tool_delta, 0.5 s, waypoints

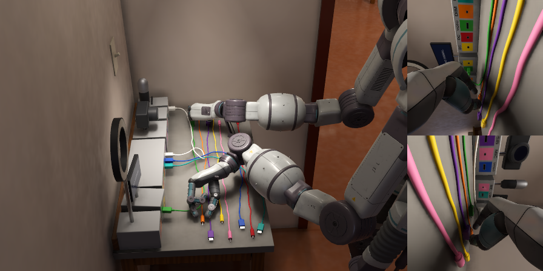R -58 1063 1696, -12 52 85, -99 -16 -5, 7, tips 21 39 153, 24 77 155, 9 54 93. L -44 1061 1103, -9 53 -85, 99 17 1, 7, tips 21 -39 154, 24 -77 155, 9 -54 93. Base. Camera 1084, -2 57 82, 100 4 0

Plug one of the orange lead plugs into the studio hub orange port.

R510498506500500500499t500499500i500500500m500500500 L513497508505501503499t500500500i500499500m500500499 B500500500
